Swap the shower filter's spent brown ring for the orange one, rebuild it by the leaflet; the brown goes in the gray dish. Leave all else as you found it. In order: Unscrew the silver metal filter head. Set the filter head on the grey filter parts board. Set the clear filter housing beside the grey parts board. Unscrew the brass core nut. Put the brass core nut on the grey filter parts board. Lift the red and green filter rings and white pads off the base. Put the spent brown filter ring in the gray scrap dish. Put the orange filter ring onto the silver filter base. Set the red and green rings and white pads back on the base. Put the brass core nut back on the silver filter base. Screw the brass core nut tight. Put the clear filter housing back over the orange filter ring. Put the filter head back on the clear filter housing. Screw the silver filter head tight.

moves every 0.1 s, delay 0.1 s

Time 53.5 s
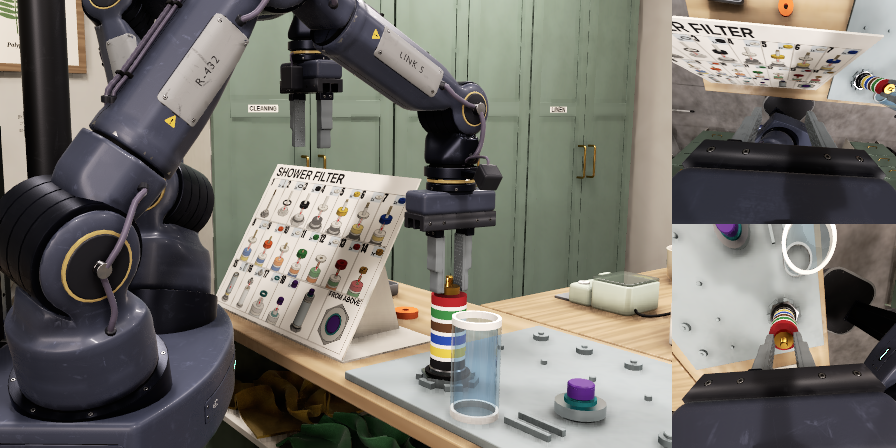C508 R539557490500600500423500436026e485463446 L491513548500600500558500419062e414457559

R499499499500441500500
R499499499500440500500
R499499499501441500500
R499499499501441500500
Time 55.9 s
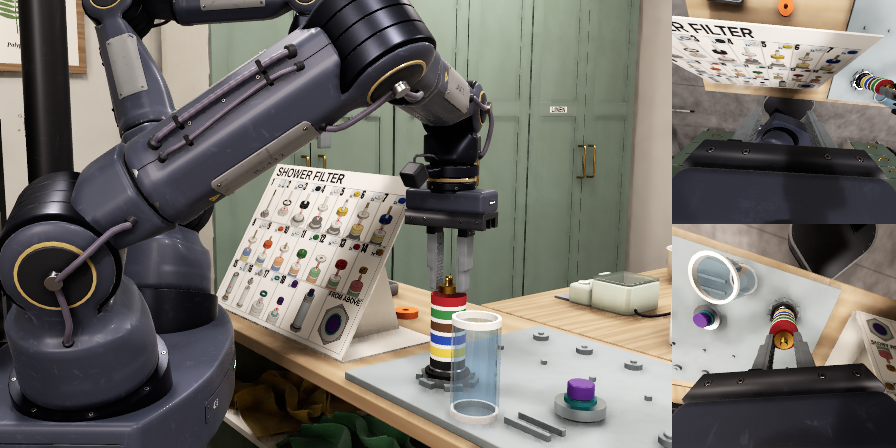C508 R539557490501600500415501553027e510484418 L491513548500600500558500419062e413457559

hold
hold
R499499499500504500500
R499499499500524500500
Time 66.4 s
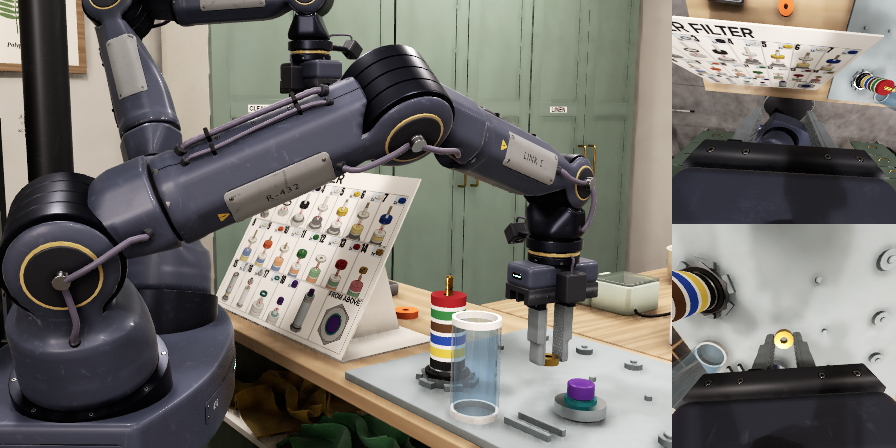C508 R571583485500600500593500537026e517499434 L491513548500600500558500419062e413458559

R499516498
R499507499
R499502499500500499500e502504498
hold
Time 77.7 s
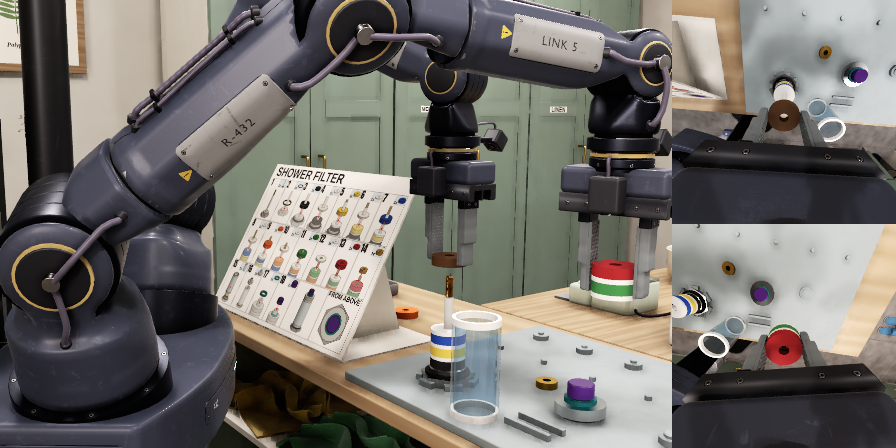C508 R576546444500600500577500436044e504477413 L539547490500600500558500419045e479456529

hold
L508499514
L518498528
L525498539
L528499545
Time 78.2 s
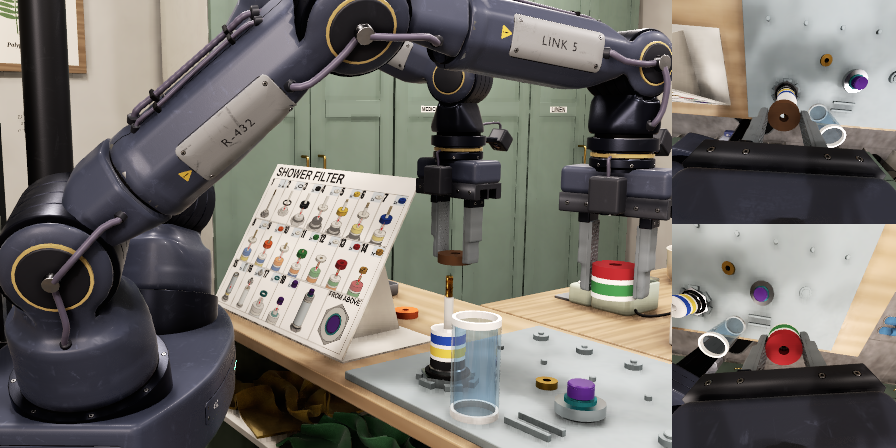C508 R576546444500600500577500436044e504477413 L544547497500600500558500419045e481457532

L528498548
L527498549
L521499550
L514501553
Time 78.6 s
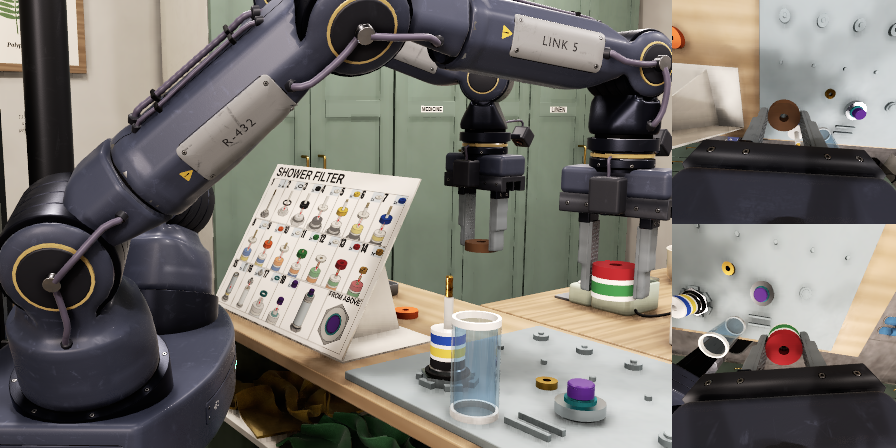C508 R576546444500600500577500436044e504477413 L556547518500600500558500419045e485461538

L505501555
L498502555
L490503554
L484504551
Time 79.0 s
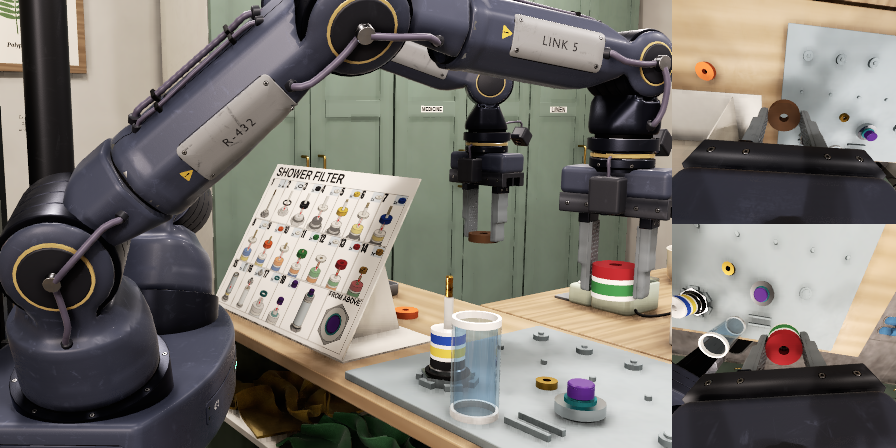C508 R576546444500600500577500436044e504477413 L557548541500600500558500419045e483462547

L480504551
L478504551
L478504551
L478504550
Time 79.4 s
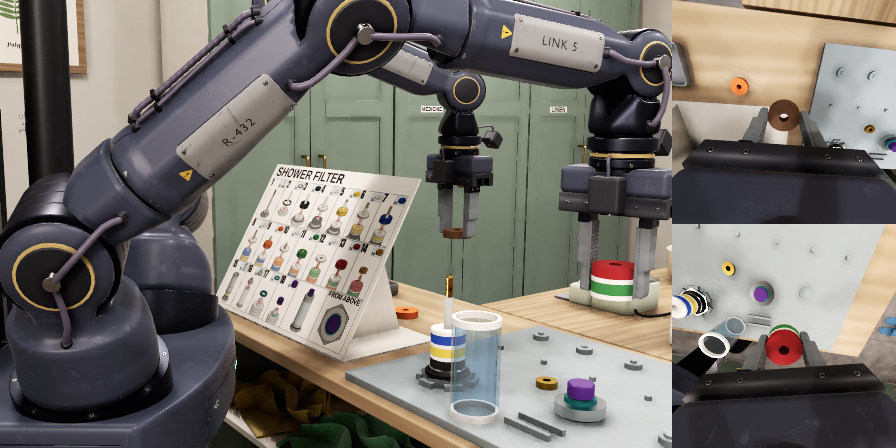C508 R576546444500600500577500436044e504477413 L549550563500600500558500419045e476461554

L478504551
L478504550
L478505550
L476506550
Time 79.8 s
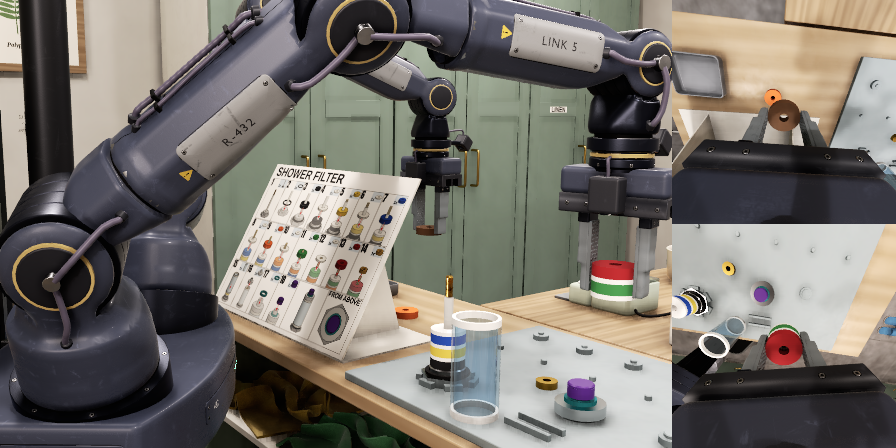C508 R576546444500600500577500436044e504477413 L540552585500600500558500419045e472462560

L474506549
L474506548
L472508546
L470511544
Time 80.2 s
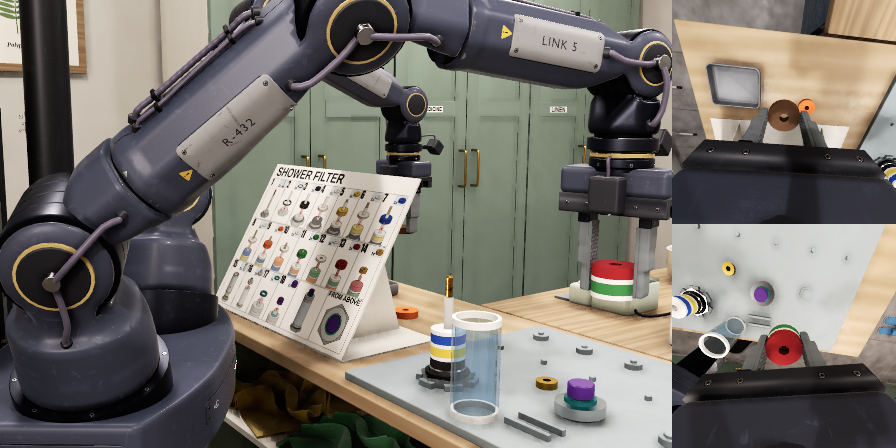C508 R576546444500600500577500436044e504477413 L529555606500600500558500419045e470464566

L471518541
L474525536
L482530523
L490529512
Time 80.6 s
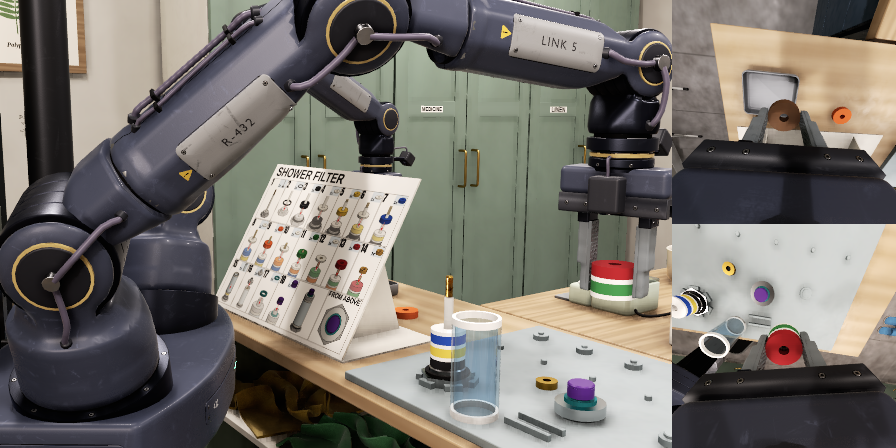C508 R576546444500600500577500436044e504477413 L518564623500600500558500419045e471469573

L496518503
L498506500
hold
hold
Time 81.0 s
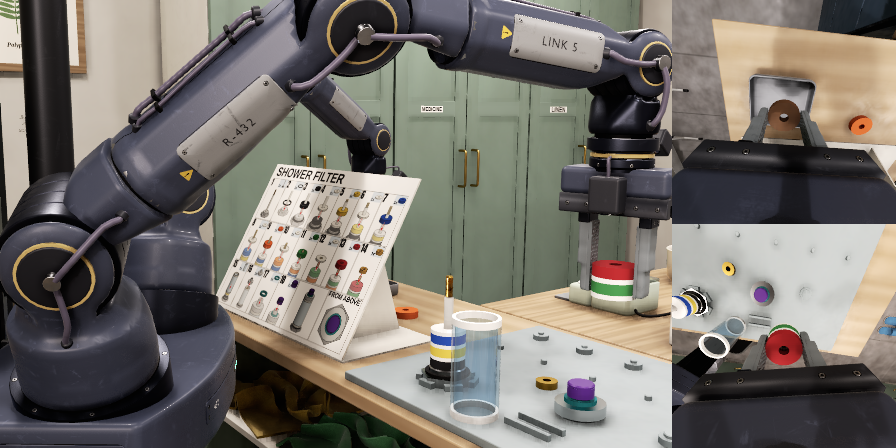C508 R576546444500600500577500436044e504477413 L516571625500600500558500419045e472471575

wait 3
L499498498
hold
L499498498
hold
hold
L496515499
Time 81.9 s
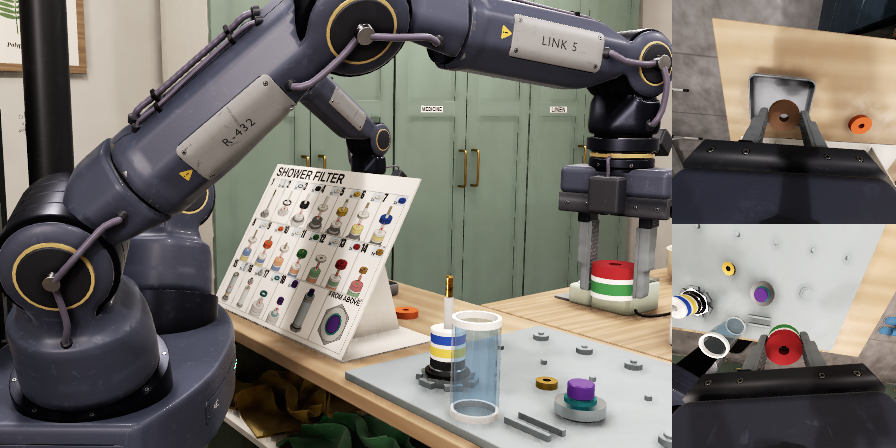C508 R576546444500600500577500436044e504477413 L516571625500600500558500419045e472471575

L493530500
L493535500
L495531500
L497522499
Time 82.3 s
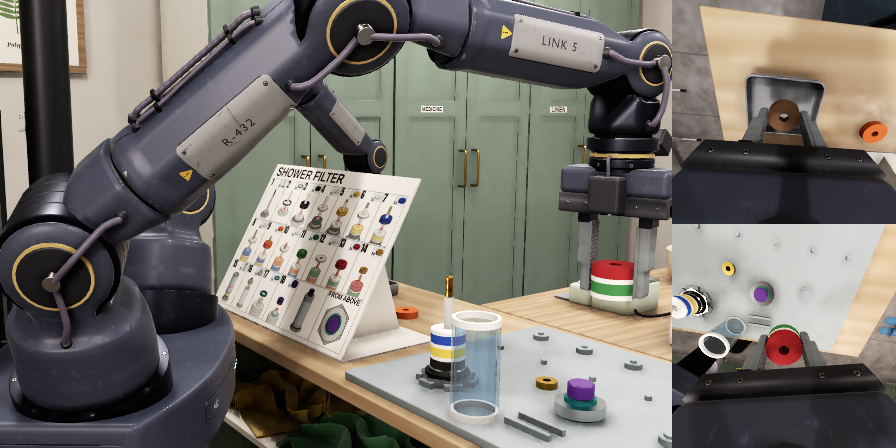C508 R576546445500600500577500436044e504477413 L514583625500600500558500419045e474476578

L498515499
L499506499
hold
L499499499
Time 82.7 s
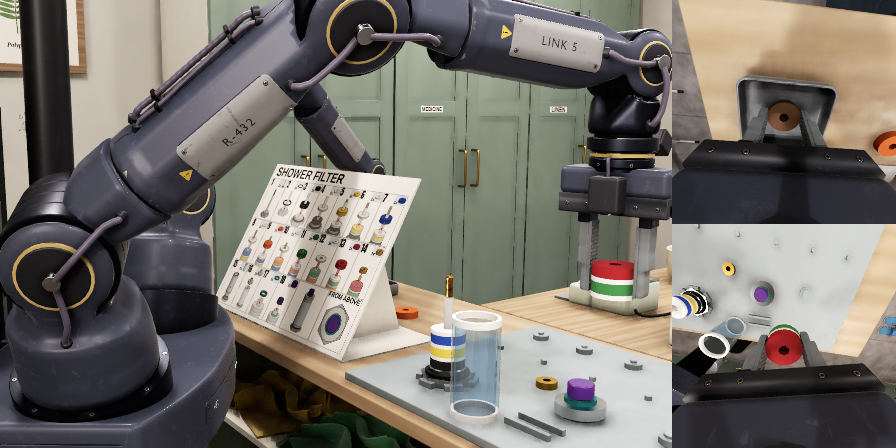C508 R576546444500600500577500436044e504477413 L514589625500600500558500419045e476478580

hold
R499499499 L499499499500501500514
hold
hold
hold
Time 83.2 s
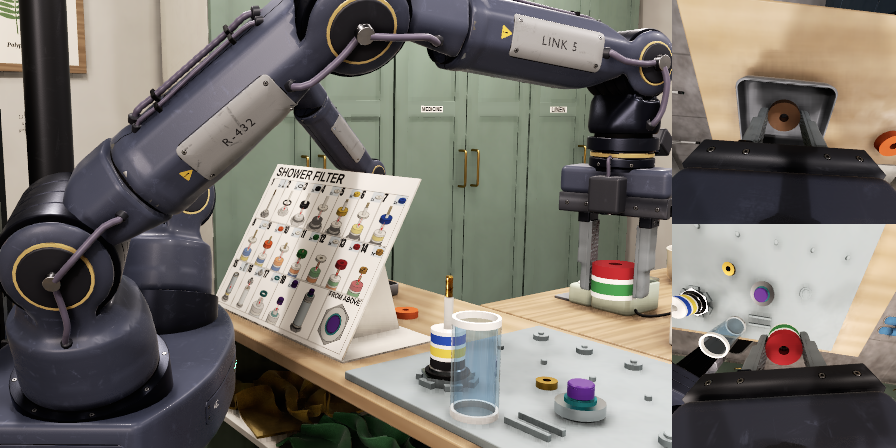C508 R576546444500600500577500436044e504477413 L514589625500600500557500418053e476478580

hold
hold
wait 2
L500483499
L501468496500499500503
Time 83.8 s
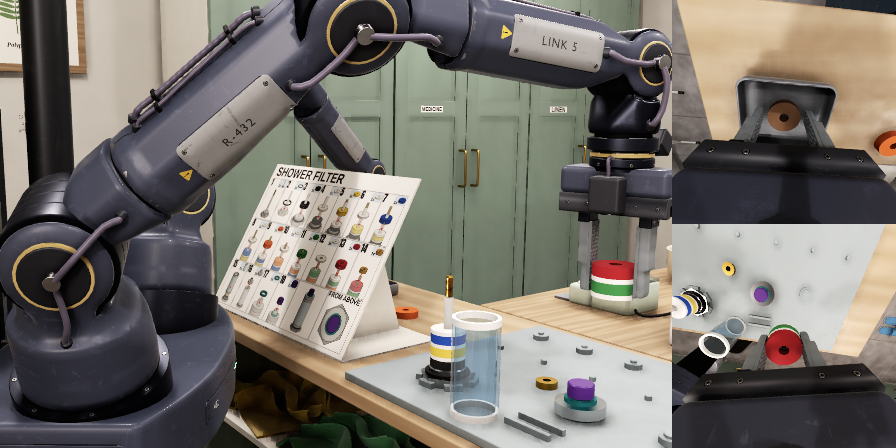C508 R576546445500600500577500436044e504477413 L514587625500600500557500418059e475477579

L506464482500494500500
L511472467500488500500
L517484456500484500500
L518496453500482500500
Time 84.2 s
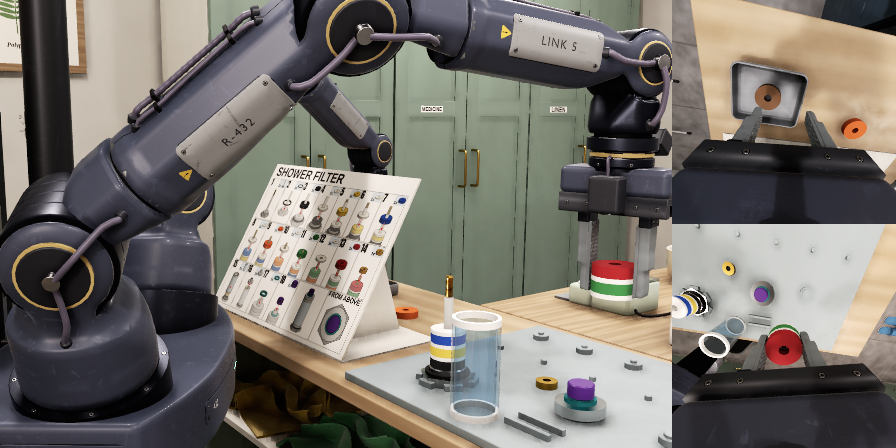C508 R576546444500600500577500436044e504477413 L519575614500600500569500428062e473469571

L520501450500481500500
L519500450500481500500
L519501449500481500500
L518503453500482500500
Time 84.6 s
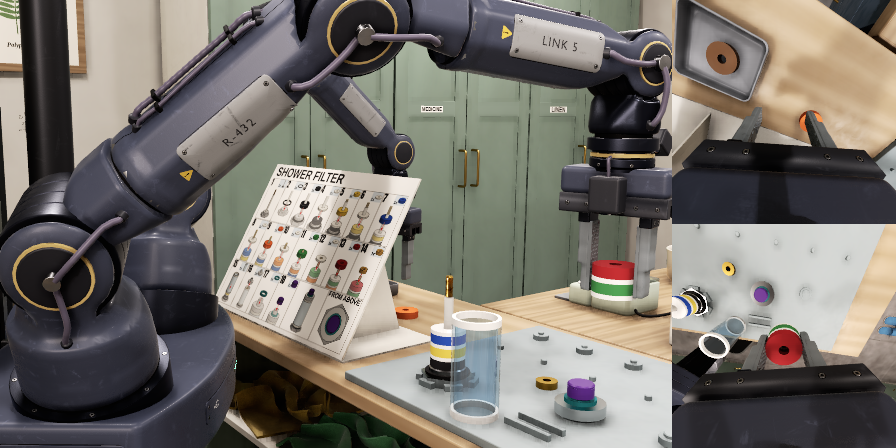C508 R576546444500600500577500436044e504477413 L528576593500600500586500450062e478465561

L514510462500484500500
L509516476500487500500
L504512487
L501504496500498499500
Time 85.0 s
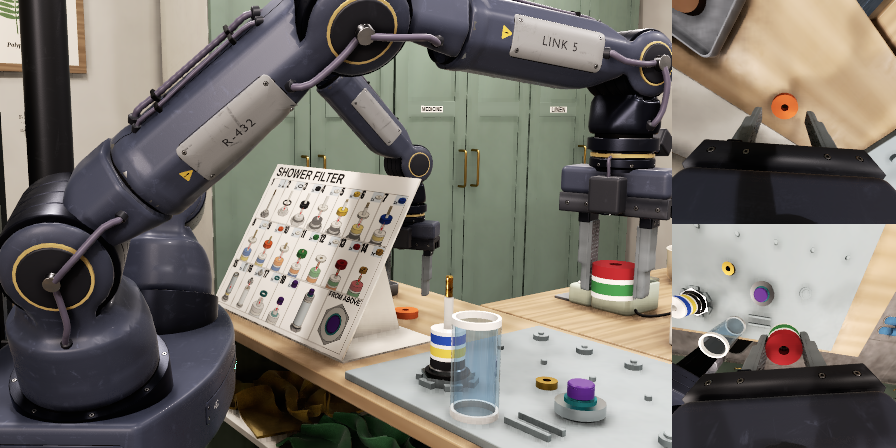C508 R576546444500600500577500436044e504477413 L533581581499600500594501466062e483466557

L499499500500499499500
hold
hold
hold
hold
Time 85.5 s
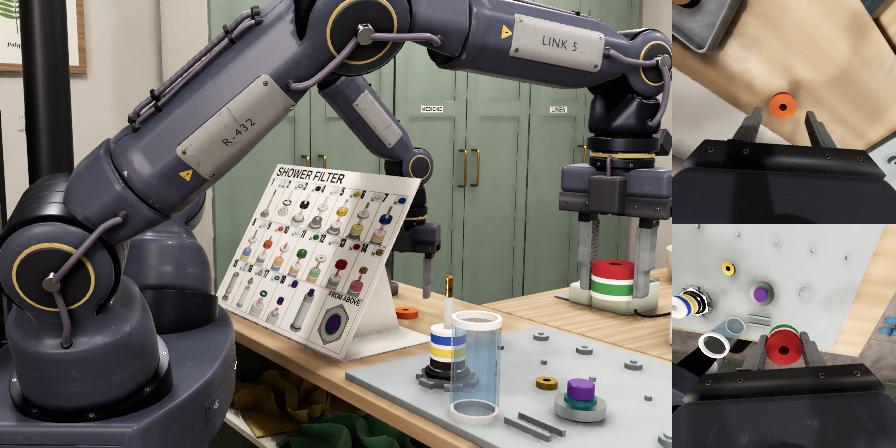C508 R576546444500600500577500436044e504477413 L533581581500600500594500467062e483466557

L498510500
L497520500
L498522500
L499515499
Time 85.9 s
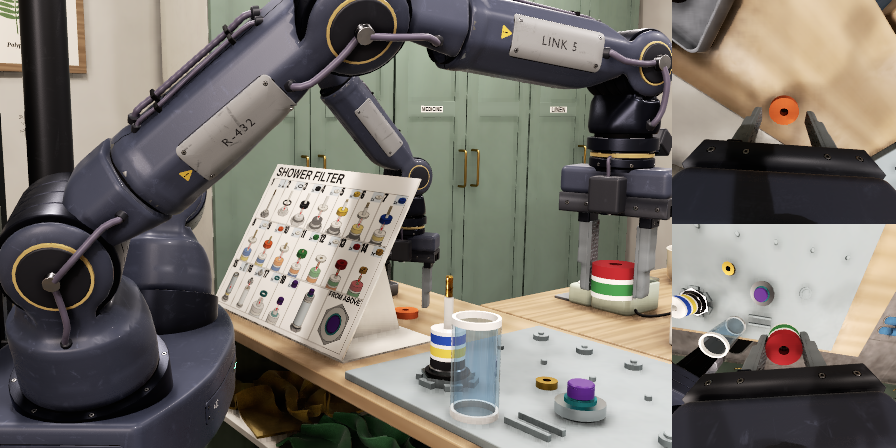C508 R576546444500600500577500436044e504477413 L532588581500600500594500467062e487469558

L499507499
hold
hold
L499499499500500500460
L499499499500500500460
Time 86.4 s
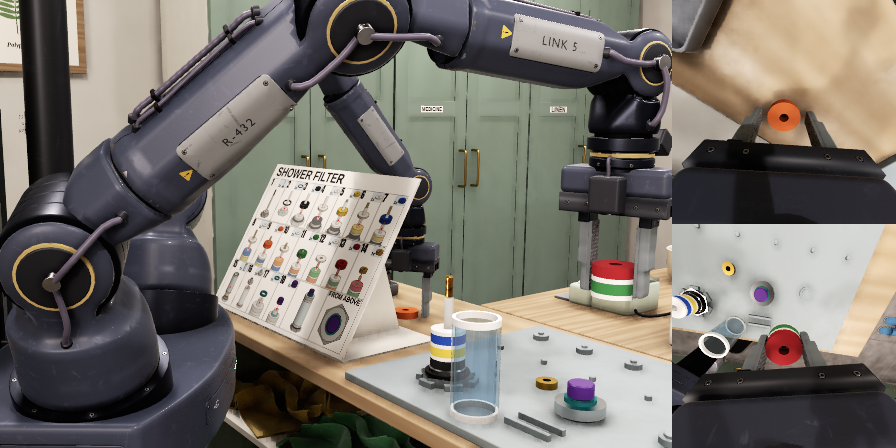C508 R576546444500600500577500436044e504477413 L532590581500600500594500467062e488470558

L499499500500500500460
L499499500500500500460
L499499499500500500490
L499499499500500500490
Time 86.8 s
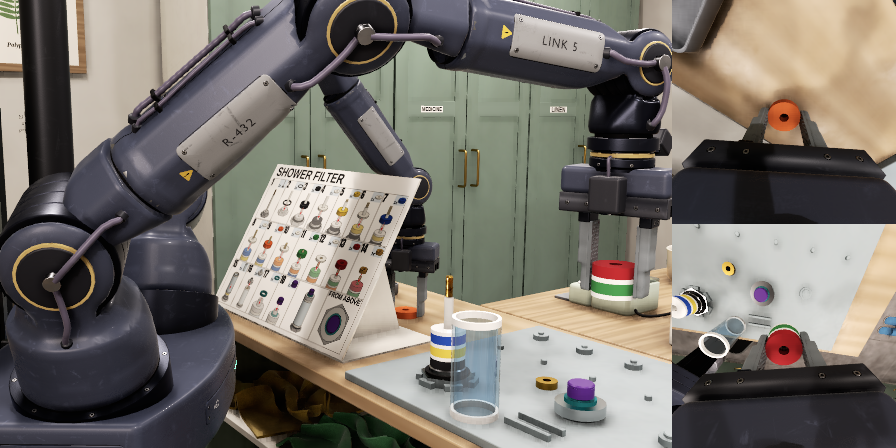C508 R576546444500600500577500436044e504477413 L532590581500600500594500467044e488470558

L499499499500500500490
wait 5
L499486500
L499473500
L499468499
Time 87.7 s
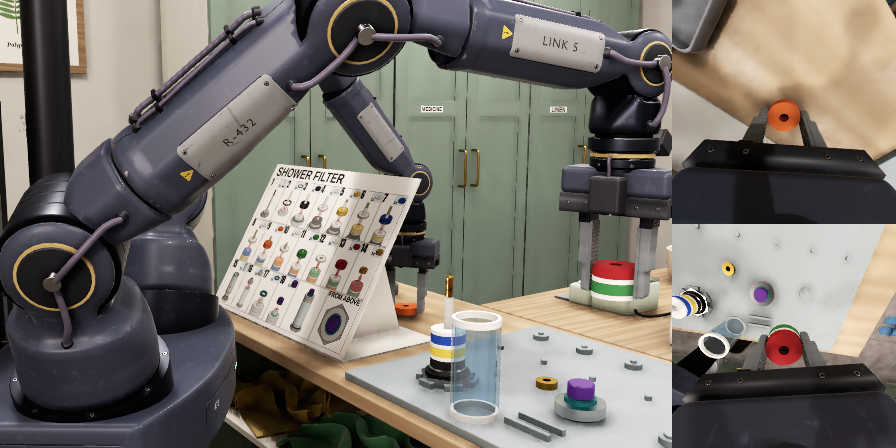C508 R576546444500600500577500436044e504477413 L532585581500600500594500467044e485468557

L499472499
L499484500
L499494500
hold
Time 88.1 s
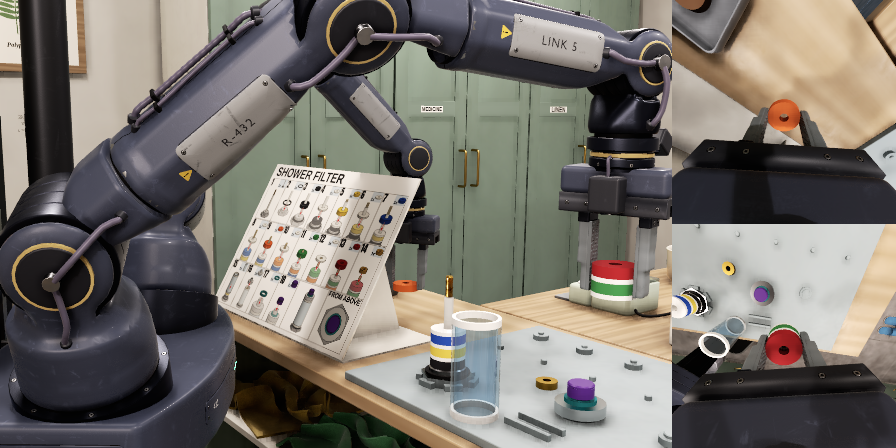C508 R576546444500600500577500436044e504477413 L532577581500600500594500467044e481464556

L499499499
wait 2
L511490493500503500500
L523480487500505500500
L532473482500506500500
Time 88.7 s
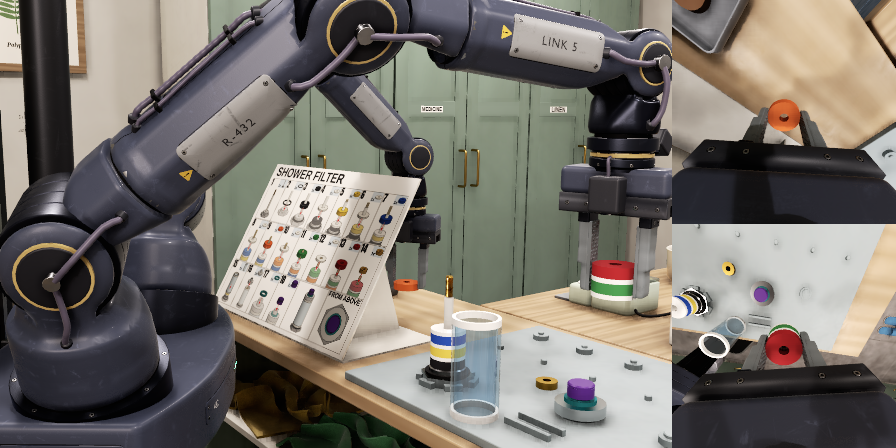C508 R576546444500600500577500436044e504477413 L536575580500600500594500465044e482464555

L536470479500507499500
L537470476500507500500
L537470472500507500500
L534472468500507500500
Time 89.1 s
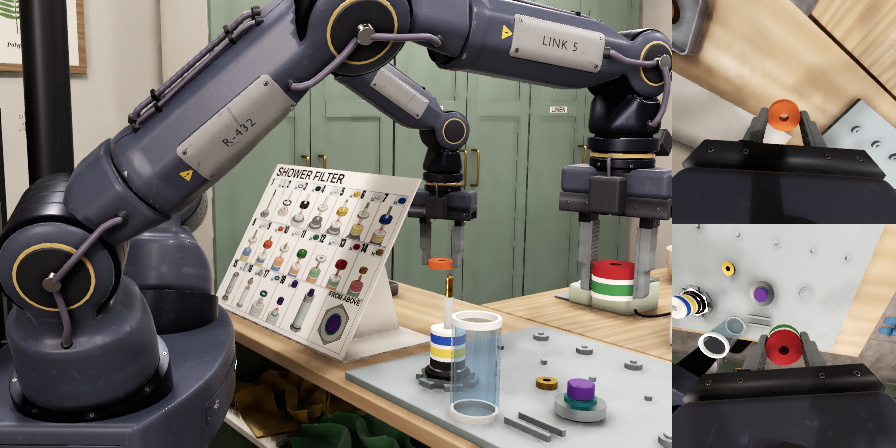C508 R576546444500600500577500436044e504477413 L551562571500600500590500456044e487465550

L531475463500508499500
L527479459500508499500
L524482456500507500500
L519486452500507500500
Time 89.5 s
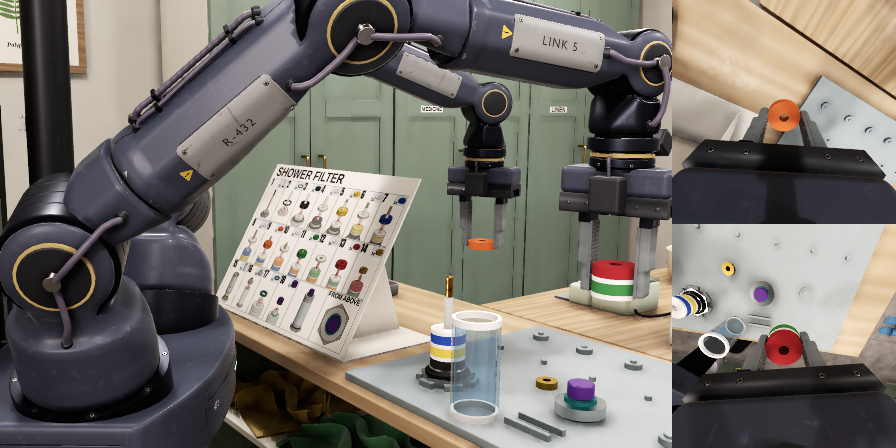C508 R576546444500600500577500436044e504477413 L565553555500600500584500446044e492467543

L515488448500507500500
L508490447500507500500
L500491447500507500500
L490492448500508499500
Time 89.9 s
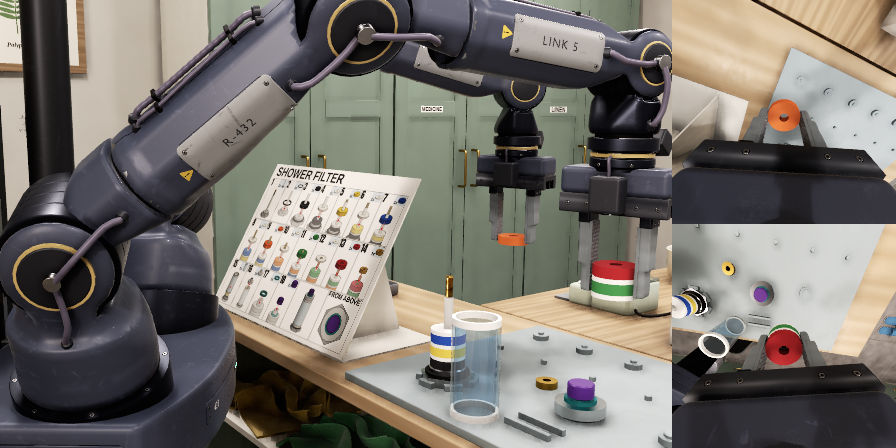C508 R576546444500600500577500436044e504477413 L570548533500600500578500438044e495467534

L481493450500508499500e490490488
L472494454499507500500
L466495458499507500500
L461496461500507500500
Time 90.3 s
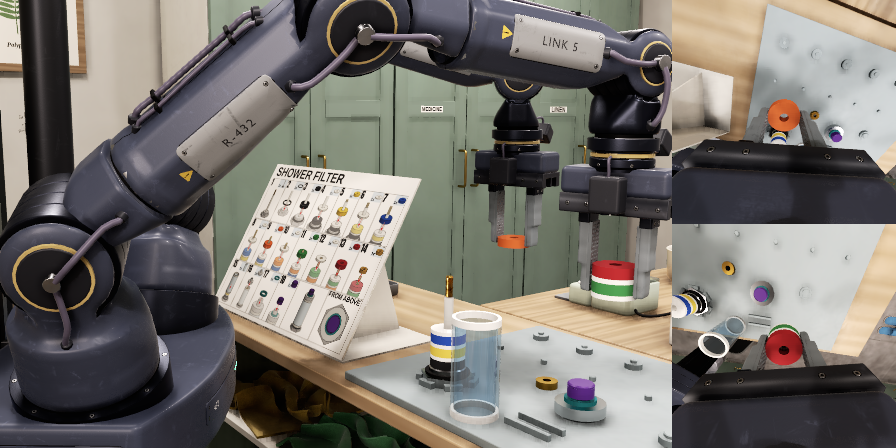C508 R576546444500600500577501436044e504477413 L562545512500600500571500429044e487461529

L459497463500507500500
L458498464500508501500
L460500465500507501500
L469509472500506500500
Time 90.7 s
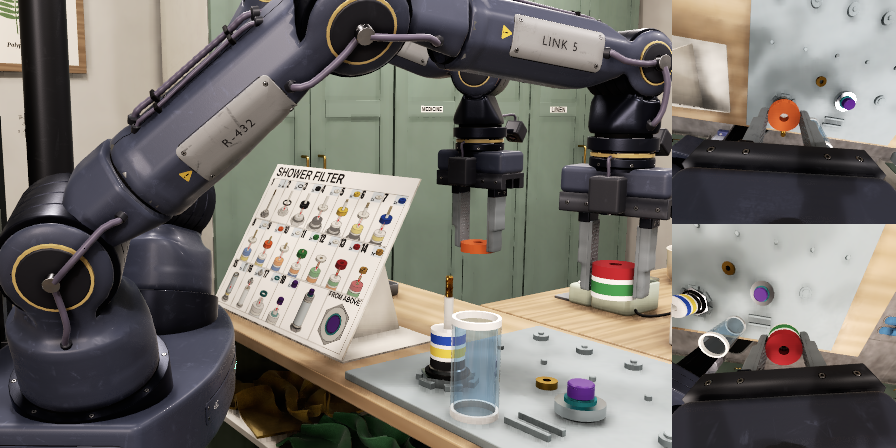C508 R576546444500600500577500436044e504477413 L545545496500600500562500422044e478455527

L480516483500505500500
L490512493
L496504498
hold
